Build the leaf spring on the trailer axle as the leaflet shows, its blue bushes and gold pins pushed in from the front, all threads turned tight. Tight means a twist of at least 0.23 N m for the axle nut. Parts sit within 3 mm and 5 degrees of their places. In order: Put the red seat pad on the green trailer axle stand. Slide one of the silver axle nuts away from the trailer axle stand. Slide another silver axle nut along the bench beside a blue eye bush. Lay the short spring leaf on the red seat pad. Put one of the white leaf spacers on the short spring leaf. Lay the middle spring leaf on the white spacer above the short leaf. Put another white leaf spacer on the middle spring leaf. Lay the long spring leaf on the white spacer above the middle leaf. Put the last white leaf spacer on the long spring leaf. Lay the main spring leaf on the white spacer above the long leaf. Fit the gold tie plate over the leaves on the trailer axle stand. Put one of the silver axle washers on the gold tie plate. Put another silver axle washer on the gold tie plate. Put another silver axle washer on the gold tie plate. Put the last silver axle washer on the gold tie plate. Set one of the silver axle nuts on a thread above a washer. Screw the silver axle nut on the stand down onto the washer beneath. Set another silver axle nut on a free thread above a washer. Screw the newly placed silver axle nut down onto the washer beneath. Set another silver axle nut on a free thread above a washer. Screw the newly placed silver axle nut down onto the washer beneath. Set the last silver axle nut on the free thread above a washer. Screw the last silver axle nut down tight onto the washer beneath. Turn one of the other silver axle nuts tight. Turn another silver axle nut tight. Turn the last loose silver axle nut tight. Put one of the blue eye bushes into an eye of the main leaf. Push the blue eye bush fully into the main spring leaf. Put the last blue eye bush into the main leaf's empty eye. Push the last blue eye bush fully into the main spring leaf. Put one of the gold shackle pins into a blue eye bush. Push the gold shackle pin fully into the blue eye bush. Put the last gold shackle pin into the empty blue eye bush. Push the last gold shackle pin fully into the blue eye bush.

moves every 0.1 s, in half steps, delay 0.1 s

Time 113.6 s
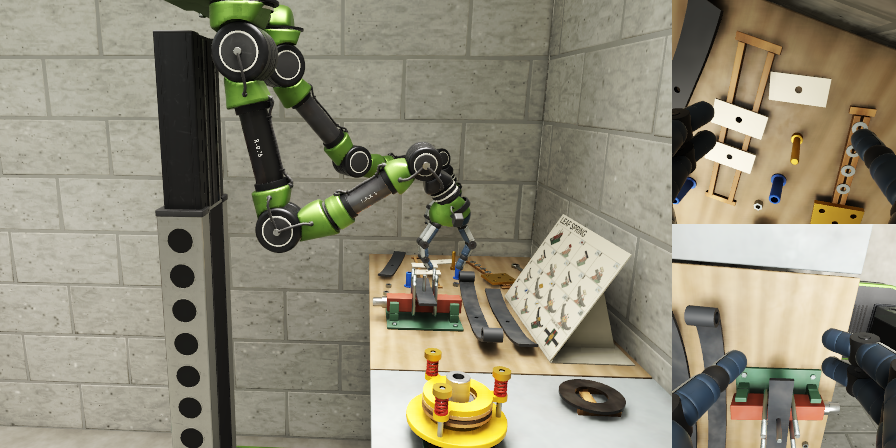C513 R561590539494600499401494488055t500464646i512536647m488535647e469572544 L598610729487599500597513519100t500559646i512442647m488442646e512551685

R498448498e502446500 L498446498e504444500
R496454498e500446500 L498452498e504444500
R496466500e498454500 L498464498e504450500
hold
hold
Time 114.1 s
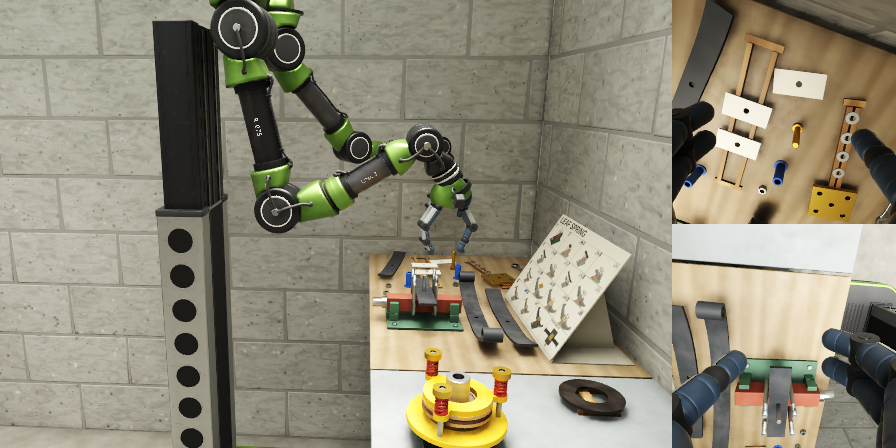C513 R561580539494600499401494488055t500464646i512536647m488535647e469561544 L598601729487599500597513519100t500559646i512442647m488442646e512539685

R498498498
hold
L498496500
hold
hold
B506501495
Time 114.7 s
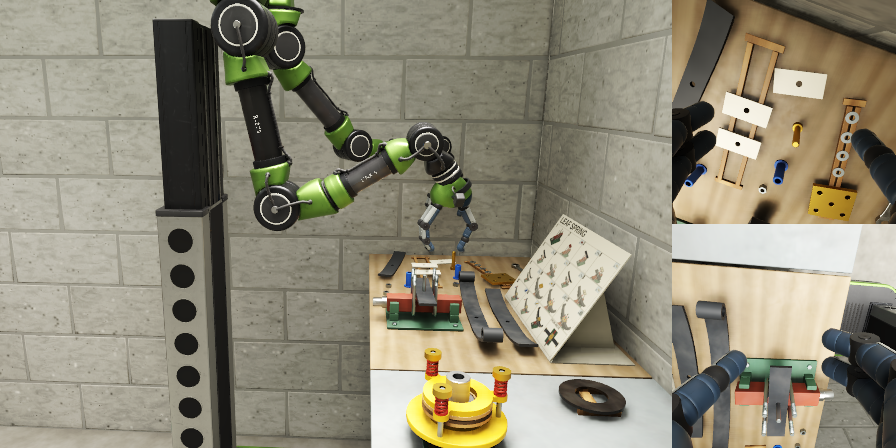C513 R561580539494600499401494488055t500464646i512536647m488535647e468559544 L598601729487599500597513519100t500559646i512442647m488442646e512538685

B516502487
B529502477
B539503469
B546503464
B546504463
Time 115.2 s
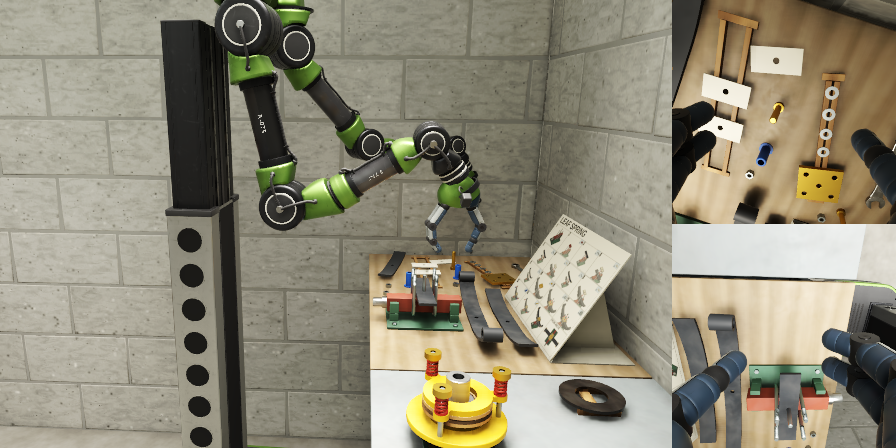C513 R566579532495600499400495494055t500464646i512536647m488535647e475559542 L614600720487599501598512513100t500559646i512442647m488442646e527538681

B542503466
B534503472
B523502481
hold
hold
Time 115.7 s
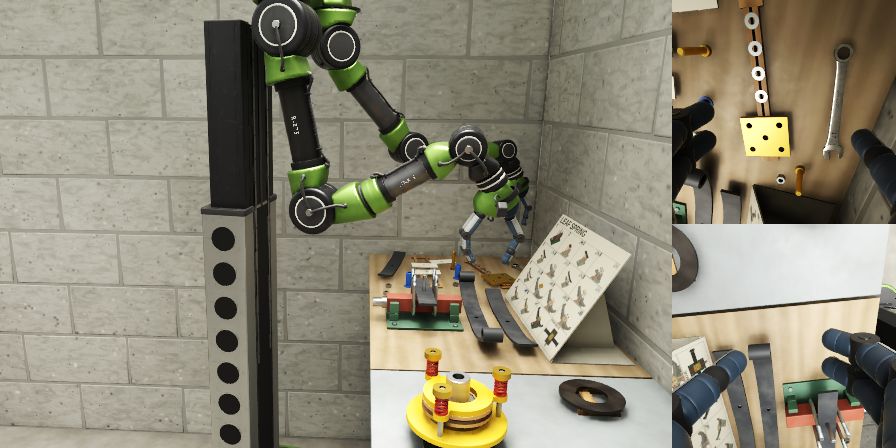C513 R580581518494600500400494505055t500464646i512536647m488535647e488560539 L648601699486599503599513502100t500559646i512442647m488442646e554538670

hold
hold
hold
hold
L504500496
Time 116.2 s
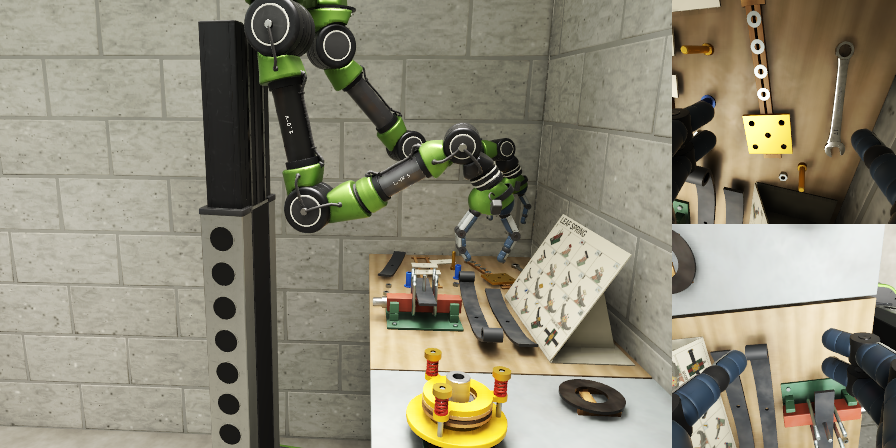C513 R577580518494600500400494505055t500464646i512536647m488535647e488559538 L646600700487599502599513502100t500559646i512442647m488442646e555538670

hold
hold
hold
hold
hold
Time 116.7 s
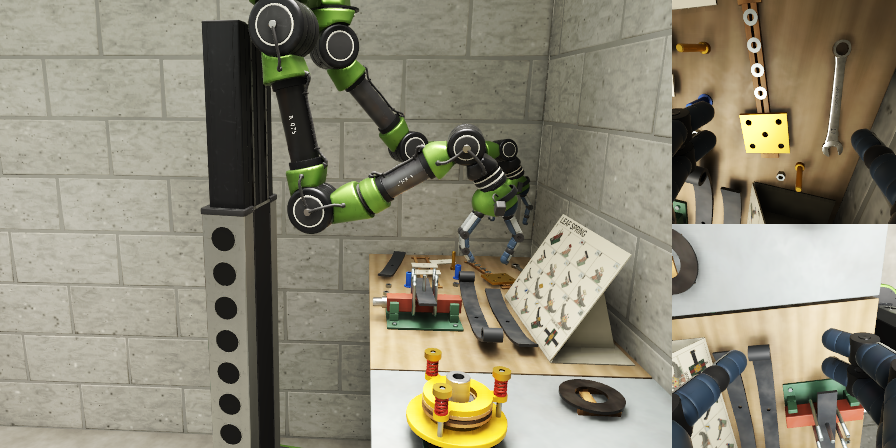C513 R578580518494600500400494505055t500464646i512536647m488535647e488559538 L647601699487599502599513502100t500559646i512442647m488442646e555538670

hold
L496498500508508502500t500492500i500508500m500509500
L488494503518520505500t500488500i500512500m500513500
L476492505535542510500t500488500i500512500m500512500
L466490510549560515500t500488500i500512500m500512500
